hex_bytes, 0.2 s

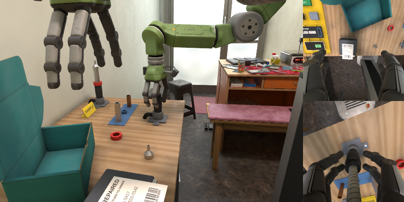R 10 296 765, -1 100 0, -48 0 -88, 46, tips 18 -31 146, 18 31 147, -18 31 146, -18 -31 146. L -105 71 349, 0 100 0, 23 0 97, 126, tips 18 74 147, 18 -74 147, -18 -74 147, -18 74 147. Base. Camera 374, -1 36 93, 100 3 0

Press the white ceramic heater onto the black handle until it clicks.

802805847800800800A258008008008008008008008008008008008007F37FB7FC800800800000800800800800800800800800800800800800800800800
